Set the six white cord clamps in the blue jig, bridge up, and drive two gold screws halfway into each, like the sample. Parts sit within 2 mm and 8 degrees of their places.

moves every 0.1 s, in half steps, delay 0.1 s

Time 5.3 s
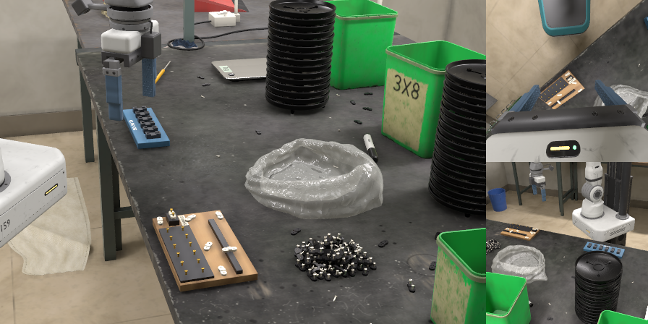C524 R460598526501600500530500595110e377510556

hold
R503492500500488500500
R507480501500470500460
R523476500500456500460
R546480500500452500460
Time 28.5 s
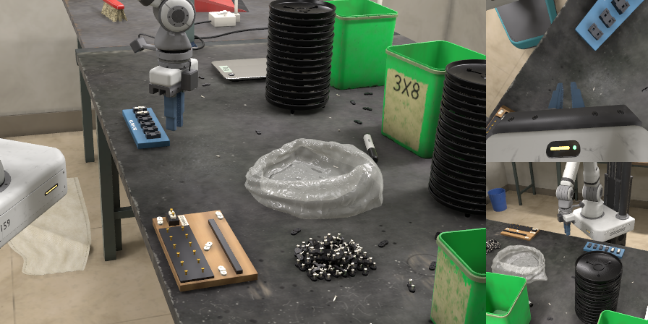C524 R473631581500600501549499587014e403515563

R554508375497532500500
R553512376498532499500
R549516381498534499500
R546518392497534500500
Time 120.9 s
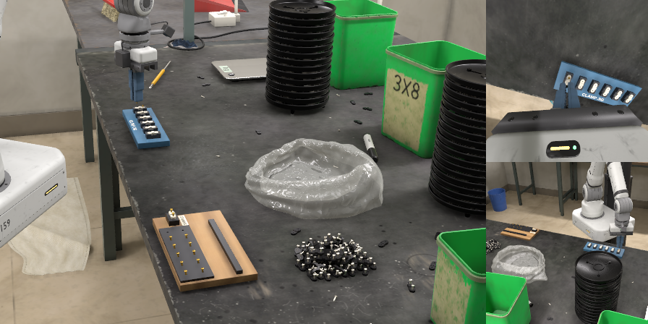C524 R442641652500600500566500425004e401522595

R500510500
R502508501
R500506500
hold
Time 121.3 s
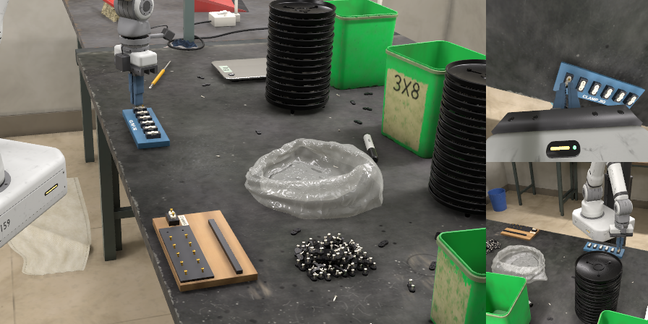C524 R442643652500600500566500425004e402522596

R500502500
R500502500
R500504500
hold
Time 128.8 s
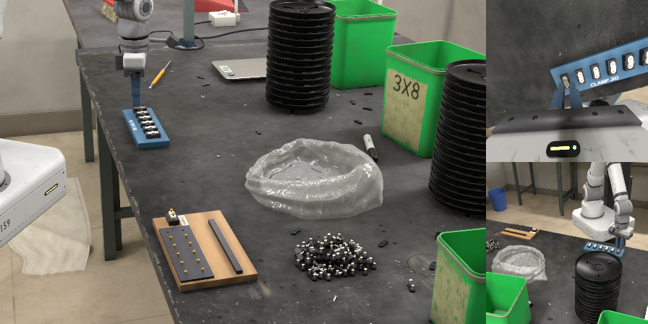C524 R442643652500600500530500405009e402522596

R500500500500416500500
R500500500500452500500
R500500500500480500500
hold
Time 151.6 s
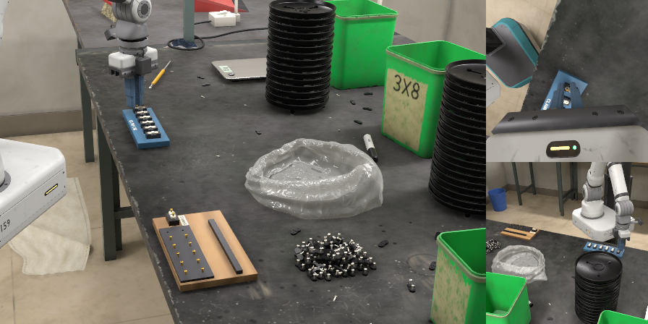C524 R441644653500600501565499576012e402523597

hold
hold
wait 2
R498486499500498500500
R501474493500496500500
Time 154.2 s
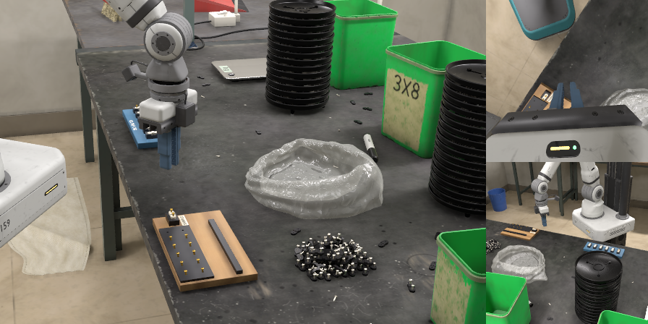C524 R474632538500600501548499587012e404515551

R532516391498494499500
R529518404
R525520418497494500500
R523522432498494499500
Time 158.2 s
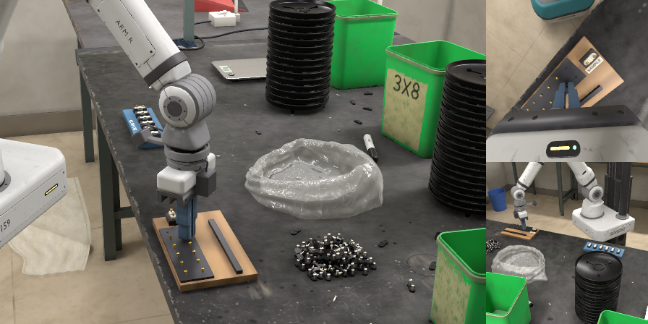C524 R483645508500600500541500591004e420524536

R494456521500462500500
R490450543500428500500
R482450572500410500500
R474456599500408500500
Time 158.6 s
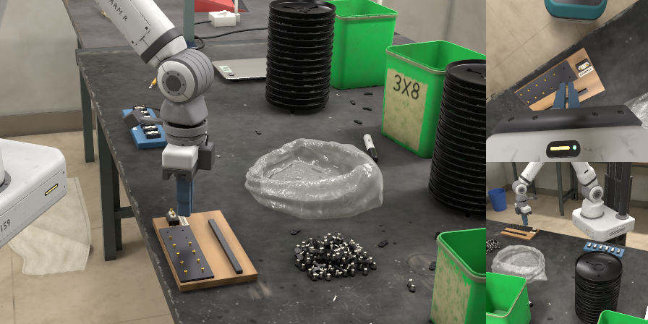C524 R481635516500600500499500600004e413519542

R471466619500408500500
R466474628502408501500
R467480631502408501500
R465484633502408501500
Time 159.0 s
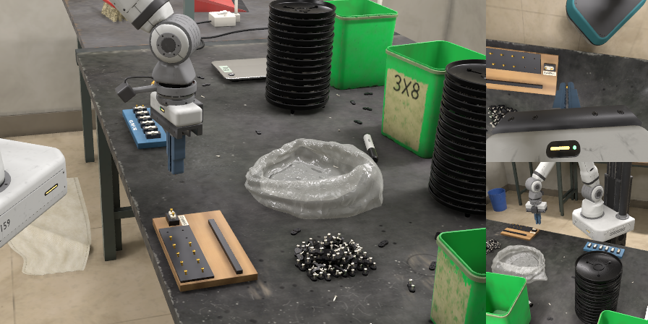C524 R474629543500600499436501577004e401514553

R465488633502408501500
R465490633502408501500
R465494633502408501500
R467496634502408501500
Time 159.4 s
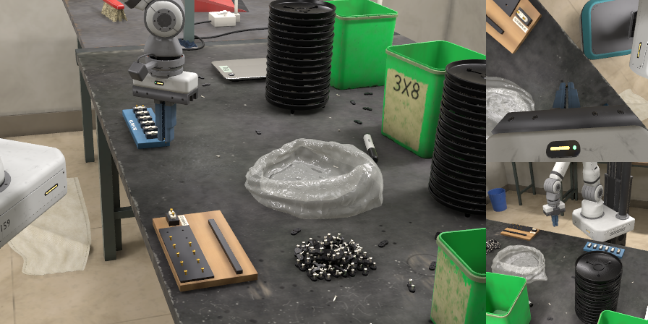C524 R467627571500600499402501520004e394512560

R467500634503408502500
R467502634503408502500
R467504634503408500500
R469506635503408500500
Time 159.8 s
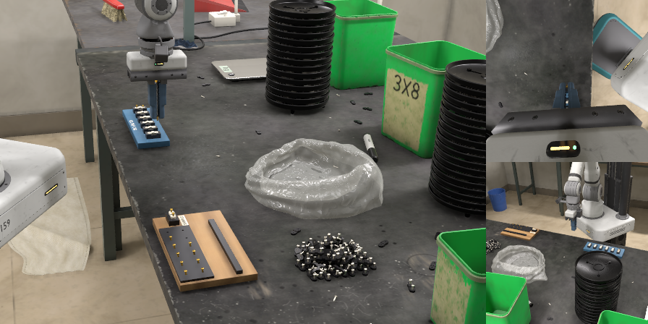C524 R460627599500600499411500454004e393513567

R467510634502408501500
R469514628502408501500
R472516618502406501500
R475518607502408501500
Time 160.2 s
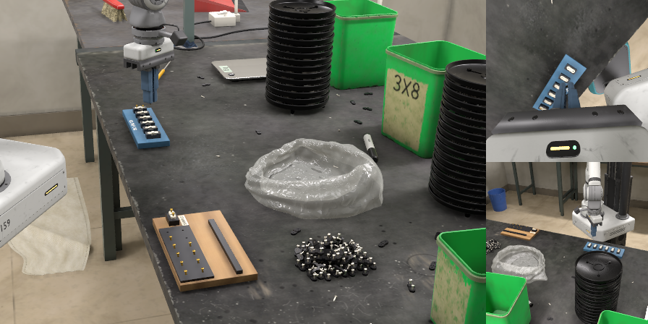C524 R453630625500600499460499408004e397515577

R479522592502408501500
R483524578502408501500
R487526559502408501500
R490526543502412501500
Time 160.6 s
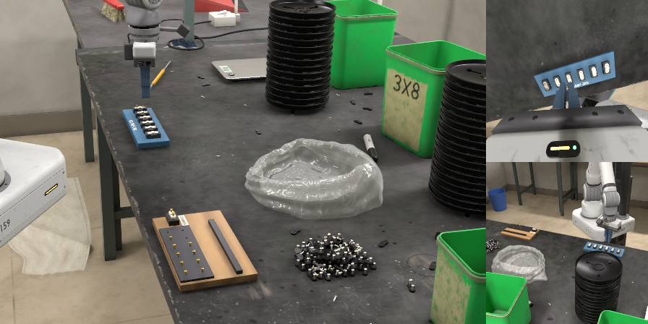C524 R449634642500600499527499404004e401519587

R493522525502430501500
R497518513502452501500
R501510506502476501500
hold
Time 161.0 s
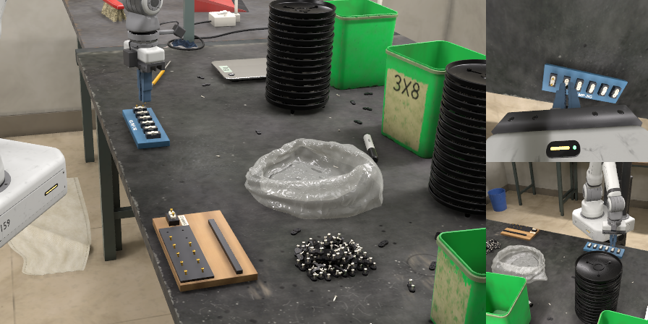C524 R448638646500600500561500420004e402521591

hold
R500506497500500500490
R498512499
R500514500
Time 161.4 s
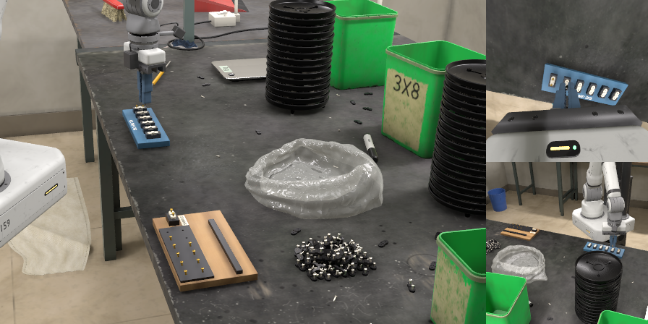C524 R448640645500600500561500421004e403521591

R500514500
R500512500
R500508500
R500506500
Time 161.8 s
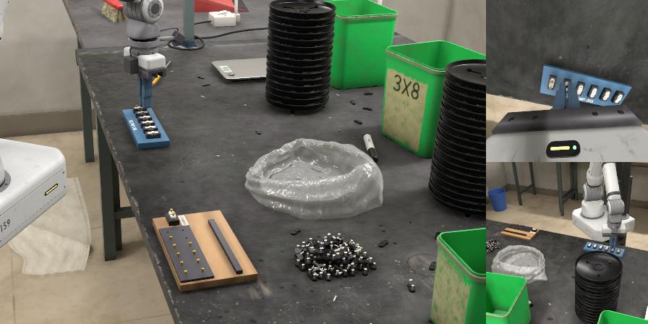C524 R448642646500600500561500421004e404522593

R500506500
hold
R500502500
R498502499
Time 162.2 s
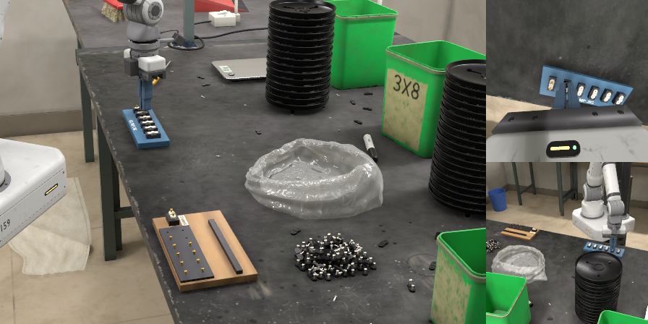C524 R448643646500600500561500421004e404522593

R498504499
R500504500
hold
hold
R500504500500546500500
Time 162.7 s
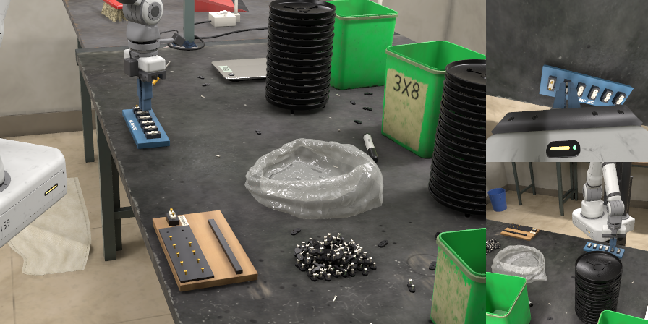C524 R448643646500600500561500421004e404522593

R500504500500592500500
R500504500498614499500
R500504500498616499500
R500504500498616499500
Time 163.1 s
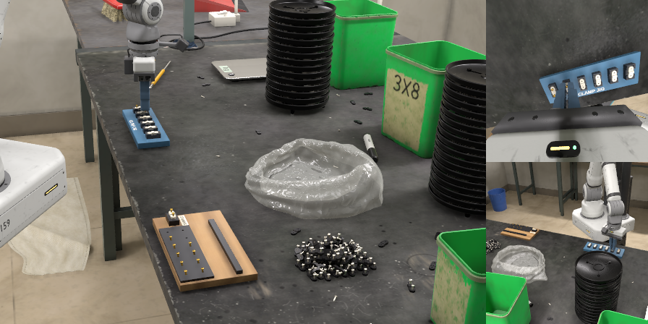C524 R448643646500600500492500400004e404522593

R500504500500614500500
R500504500500614500500
R500504500500616500500
R500504500500616500500
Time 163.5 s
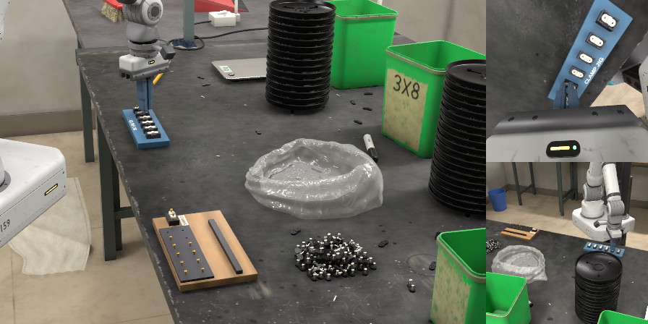C524 R448643646500600500421500439004e404522593

R500504500500616500500
R500504500498616499500
R500504500498616499500
R500504500500614500500
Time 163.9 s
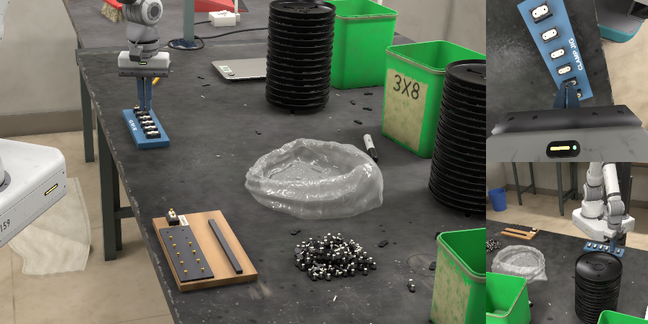C524 R448643646501600500402501518004e404522593

R500504500500614500500
R500504500500616500500
R500504500500616500500
R500504500500616500500
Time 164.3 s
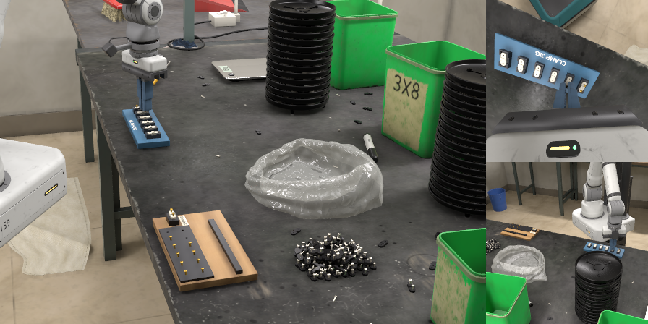C524 R448643646500600500447500585004e404522593

R500504500500616500500
R500504500500614500500
R500504500501614498500
R500504500501616498500
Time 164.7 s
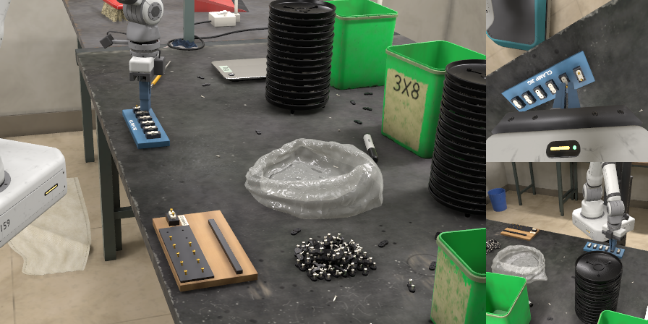C524 R448643646500600500527500596004e404522593

R500504500500616500500
R500504500500616500500
R500504500500616500500
R500504500501614498500
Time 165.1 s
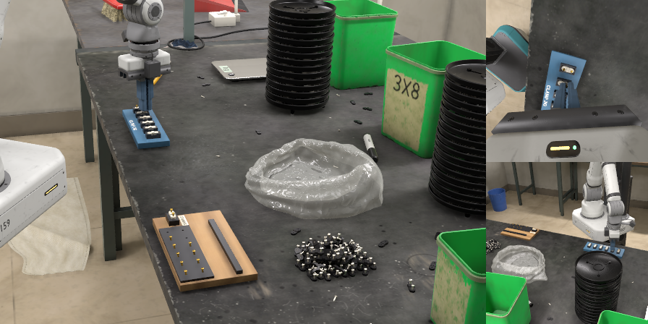C524 R448643645500600500590500544004e404522593

R500504500500614500500
R500504500498616499500
R500504500498608499500
R500504500500570500500
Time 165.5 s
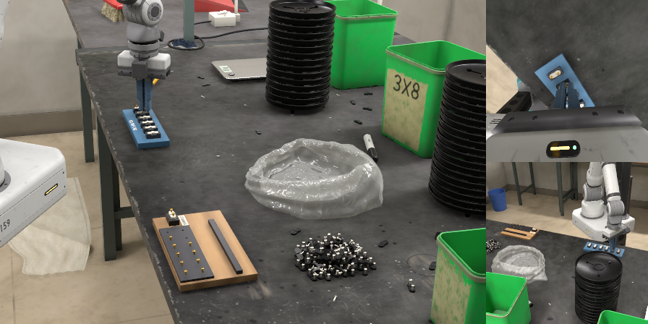C524 R448643645500600500594500465004e404522593

hold
R500504500500506500500
hold
hold
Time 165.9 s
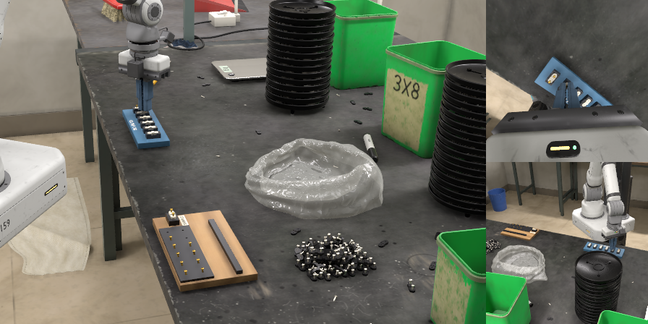C524 R448643645500600500589500454004e404522593

R500502500
R500500500500500500510
R500500500500500500506
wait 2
R502500501500492500500
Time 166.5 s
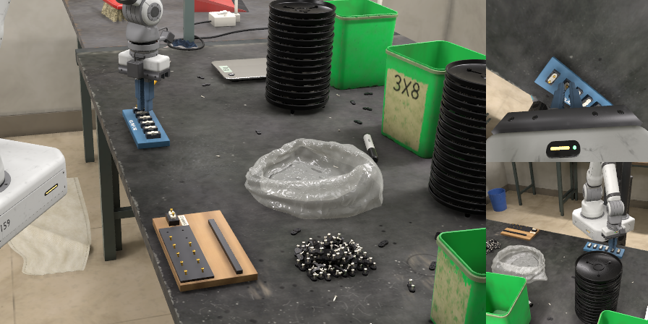C524 R448643645500600500589500454009e404522593

R502498501500450500500
R500496500500406500500
R500496500500384500500
R500500500500380500500
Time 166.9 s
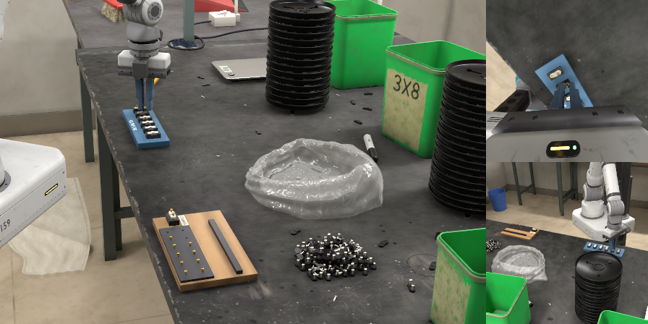C524 R448643645500600500600500509009e404522593

R500500500500380500500
R500500500500380500500
R500500500500380503500
R500500500499378502500
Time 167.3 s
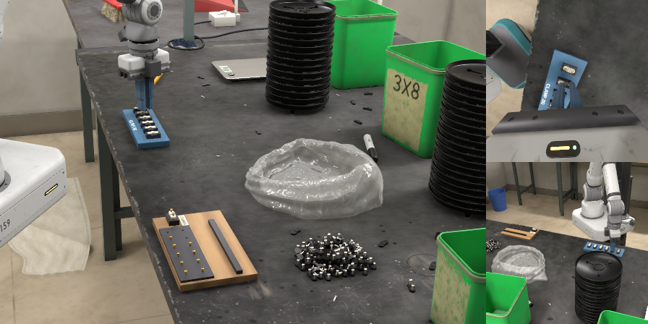C524 R448643646500600500557500582009e404522593

R500500500500378500500
R500500500502380501500
R500500500502380501500
R500500500500380500500
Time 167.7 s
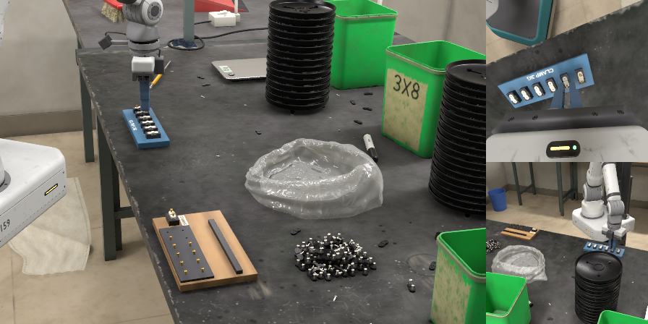C524 R448643646500600500472500596009e404522593

R500498500500380500500
R500500500500378500500
R500500500500378500500
R500500500500380500500
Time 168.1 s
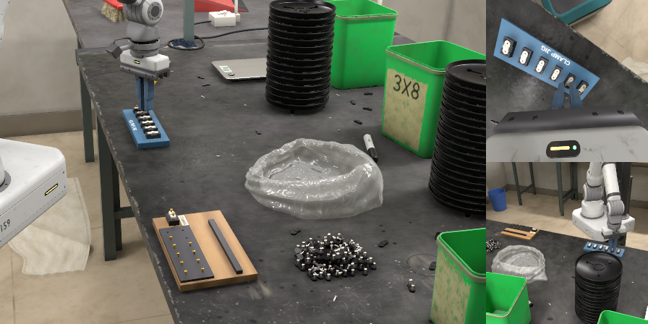C524 R448643646500600500408500539009e404522593

R500500500500380500500
R500500500500380500500
R500500500500378500500
R500500500500386500500
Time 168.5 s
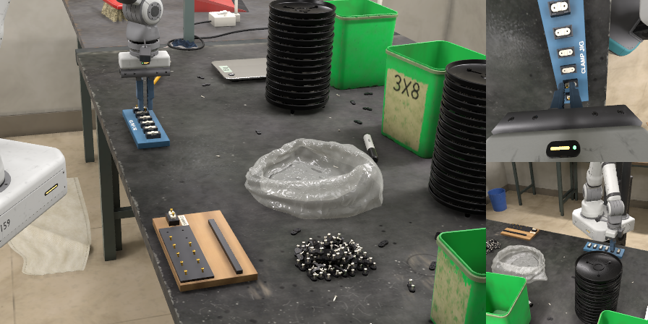C524 R448643646500600500411500454009e404522593

R500500500500428500500
hold
R500498500500496500500
hold
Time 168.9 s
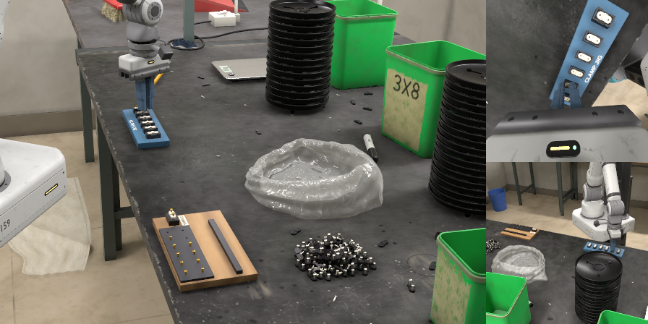C524 R448643646500600500430500428009e404522593

hold
R500500500500452500500
R500500500500402500500
R500500500500382500500
R500502500500380500500
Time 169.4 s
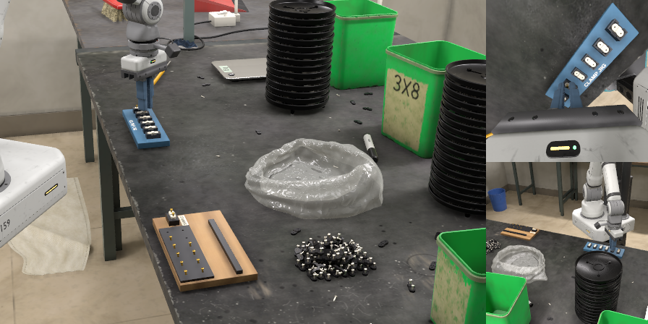C524 R448643646500600500469500405009e404522593

R498502499500378500500
R498500499499384502500
R500500500499418502500
R502500501500454500500
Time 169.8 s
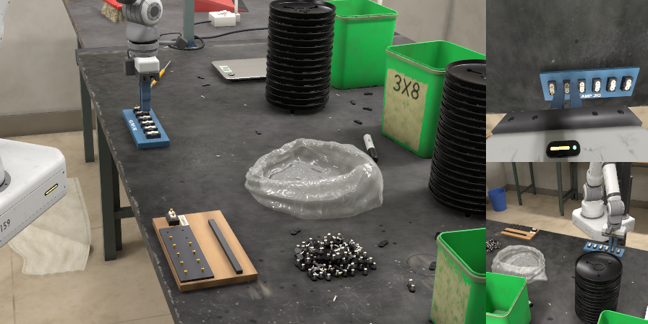C524 R448643646500600500550500413009e404522593

R500500500502480501500
hold
R500500500500500500500
hold
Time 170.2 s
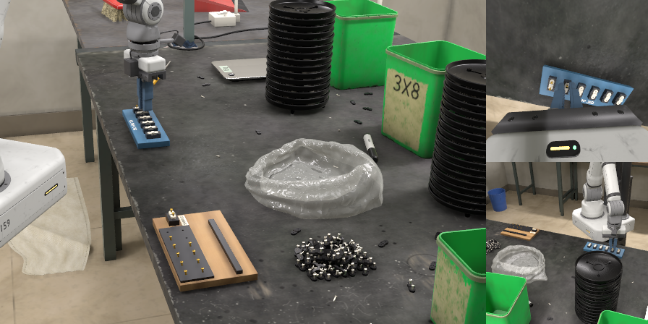C524 R448643646500600500561500421009e404522593

hold
R500500500500500500491
hold
hold
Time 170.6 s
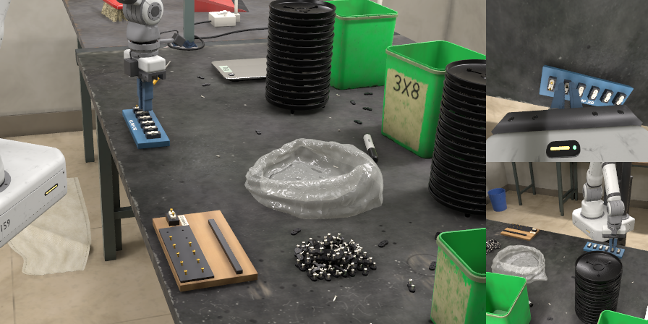C524 R448643646500600500561500421004e404522593

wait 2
R500502500
R500504500500508500500
R500504500500546500500
R500504500500588500500
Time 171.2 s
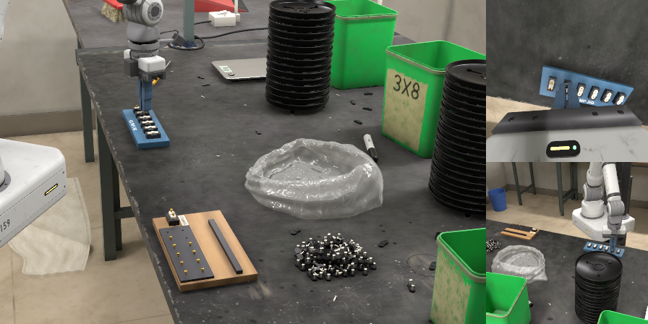C524 R448643646500600500556500417004e404522593

R500504500500610500500
R500504500498616499500
R500504500498616499500
R500504500500616500500
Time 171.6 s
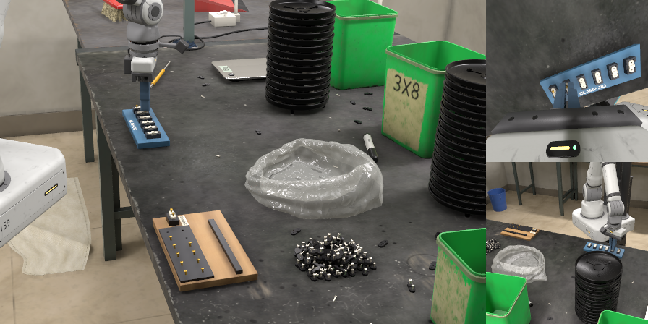C524 R448643646500600500481500402004e404522593

R500504500500616500500
R500504500500616500500
R500504500498614499500
R500504500500614500500
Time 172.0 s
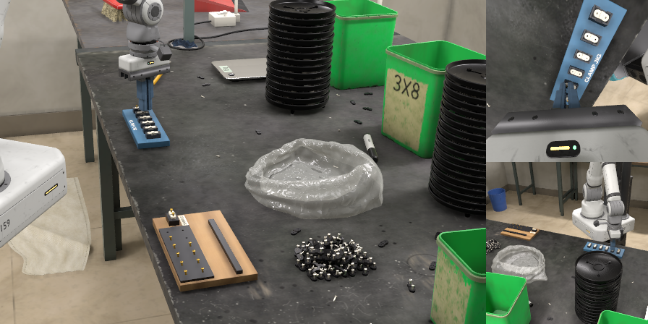C524 R448643646500600500415500448004e404522593

R500504500500616500500
R500504500500616500500
R500504500500616500500
R500504500500616500500
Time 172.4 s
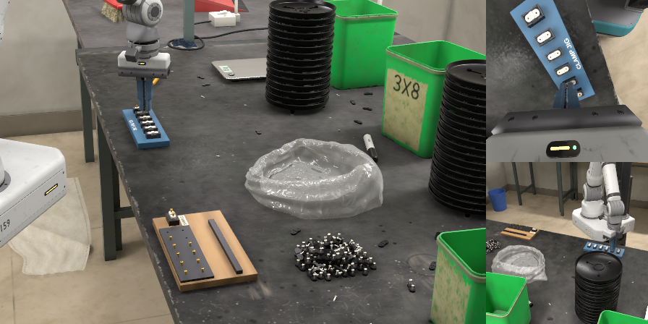C524 R448643646500600500404500528004e404522593

R500504500500616500500
R500504500500616500500
R500504500500616500500
R500504500500614500500
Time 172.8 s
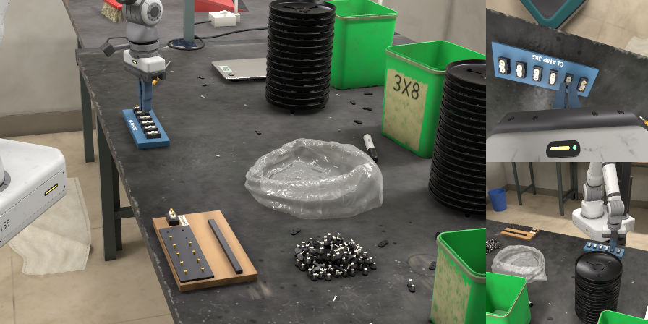C524 R448643646500600500457500590004e404522593

R500504500500614500500
R500504500500616500500
R500504500500616500500
R501504498500616500500
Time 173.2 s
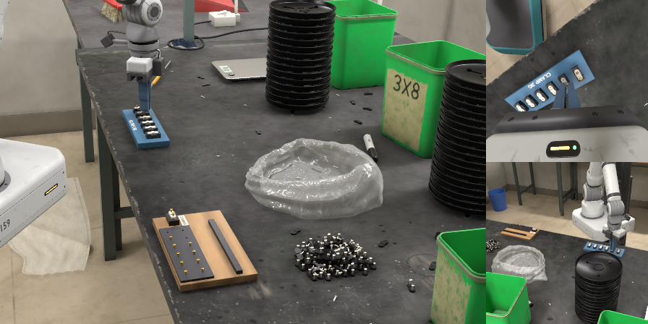C524 R448643646500600500537500593004e404522593

R501504498500616500500
R500504500500616500500
R500504500500616500500
R500504500500616500500
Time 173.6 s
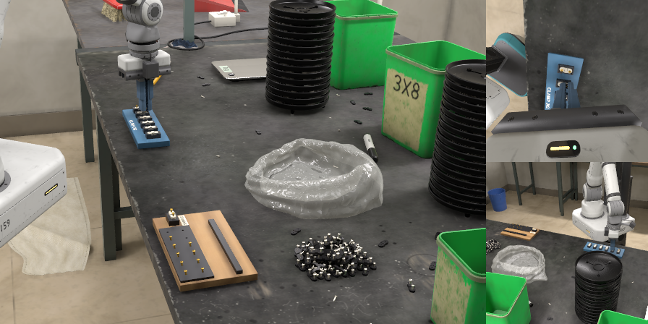C524 R448643646500600500594500535004e404522593

R500504500500616500500
R500504500498608499500
R500504500500568500500
R500504500500526500500
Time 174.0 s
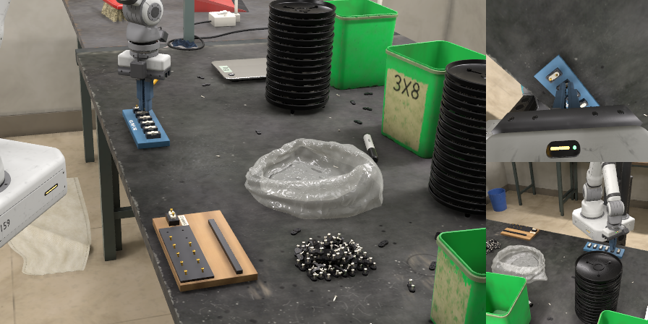C524 R448643646500600500591500459004e404522593

R500504500500506500500
hold
hold
R500502500
R500500500500500500510
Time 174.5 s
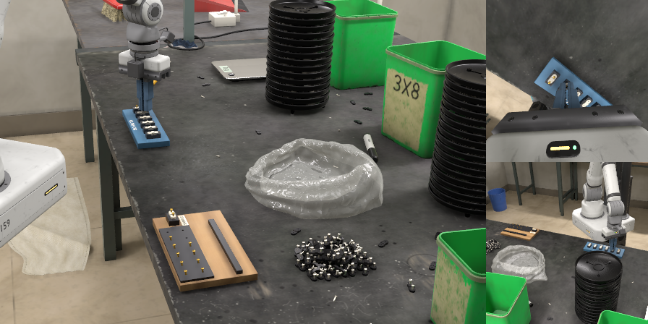C524 R448643646500600500589500454004e404522593

R500500500500500500506
hold
hold
R500500500500492500500
R500498500500452500500
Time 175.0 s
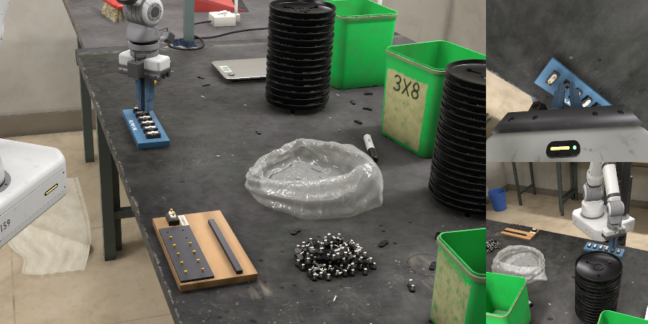C524 R448643646500600500589500455009e404522593

R500498500500406500500
R500498500500384500500
R500498500500380500500
R500500500500380500500
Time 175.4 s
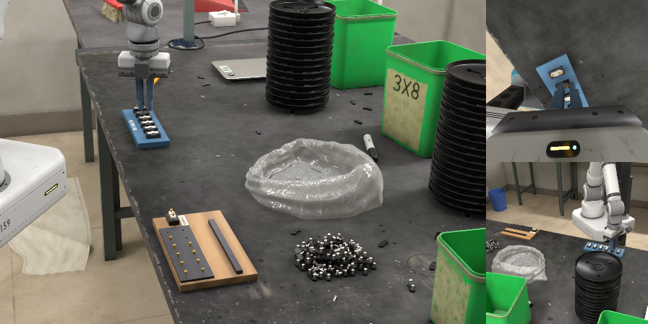C524 R448643646501600500598499519009e404522593

R498500499499380502500
R500500500499378502500
R500500500502378501500
R500500500502380501500
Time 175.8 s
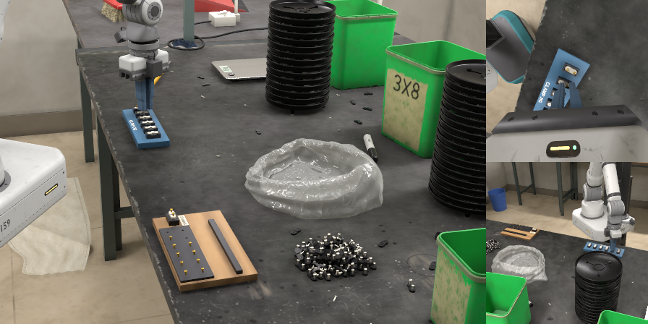C524 R448643646500600500547500588009e404522593

R500500500500380500500
R500500500500380500500
R500500500500378500500
R500498500499378502500
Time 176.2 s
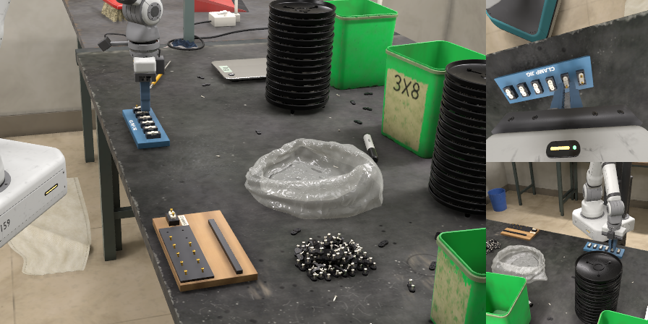C524 R448643646500600500462500592009e404522593

R500498500499380502500
R500500500500380500500
R500500500500380500500
R500500500500378500500
